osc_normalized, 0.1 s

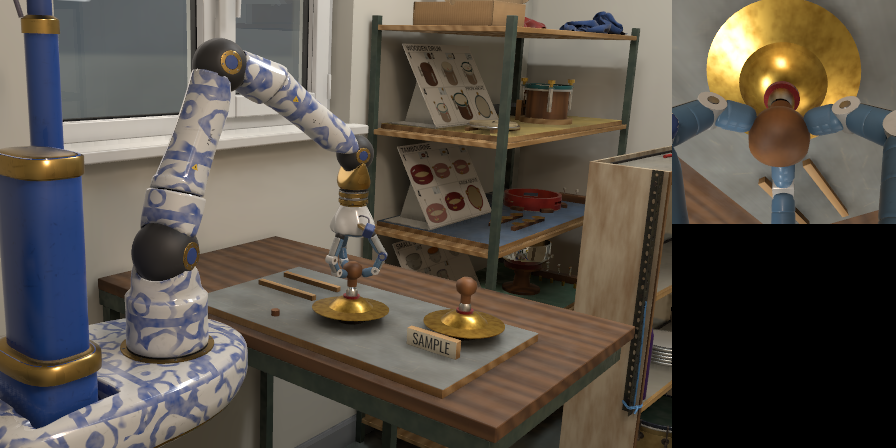R 462 -81 974, 0 0 -100, -49 87 0, 36, tips 0 -30 132, 21 12 132, -21 11 132. Base. Camera -712 -1019 1433, 75 62 -23, 65 -76 3

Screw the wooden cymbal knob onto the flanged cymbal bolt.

[0.002, -0.001, 0.000, -0.007, 0.002, -0.104, 0.70, 0.000, 0.000, 0.000, 0.000, 0.000, 0.000, 0.000, 0.000, 0.000, 0.000, 0.000, 0.000]
